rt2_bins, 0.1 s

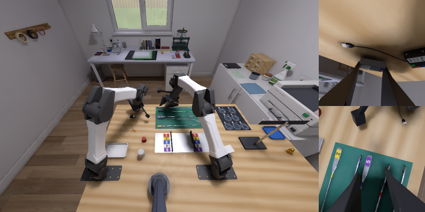R 455 -24 959, -22 45 -87, 90 44 0, 44. L 494 173 891, 48 37 -80, -59 81 2, 40. Camera -79 -1 1517, 70 -1 -72, -1 -100 0

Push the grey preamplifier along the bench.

0 128 128 128 128 128 128 105 121 118 143 125 120 121 134
